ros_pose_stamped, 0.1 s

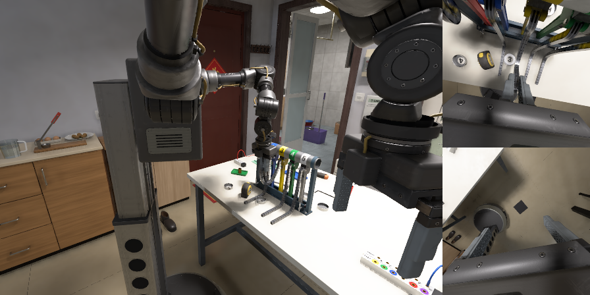R 344 -532 420, 0 0 -100, 0 -100 0, 110. L 427 128 200, 14 8 -99, 47 -88 0, 10. Base. Camera 115 -745 623, 12 94 -33, 99 -12 0
right_pose: {position: {x: 0.3442, y: -0.5318, z: 0.4197}, orientation: {x: 1.000, y: 0.000, z: 0.000, w: 0.000}}
right_gripper: {position: 0.1100}
left_pose: {position: {x: 0.4268, y: 0.1280, z: 0.1996}, orientation: {x: -0.967, y: -0.242, z: -0.078, w: 0.021}}
left_gripper: {position: 0.0101}
base: {forward: 0.0000, left: 0.0000, turn_left: 0.000}

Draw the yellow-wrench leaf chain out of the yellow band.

right_pose: {position: {x: 0.3442, y: -0.5316, z: 0.4197}, orientation: {x: 1.000, y: 0.000, z: 0.000, w: 0.000}}
left_pose: {position: {x: 0.4330, y: 0.1318, z: 0.1450}, orientation: {x: -0.957, y: -0.240, z: -0.156, w: 0.041}}
left_gripper: {position: 0.0000}
